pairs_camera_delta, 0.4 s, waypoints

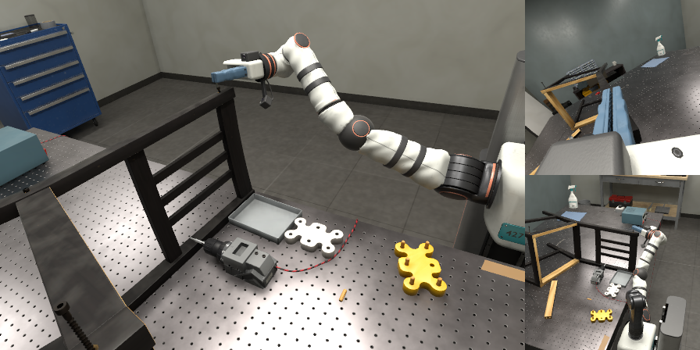R -104 -232 822, -79 34 -51, -60 -27 76, 3. Camera 627, -10 -82 -56

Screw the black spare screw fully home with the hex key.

position x=+1 y=+1 z=+2 rotation rx=+0.1 ry=+1.1 rz=+0.1 grip=-3
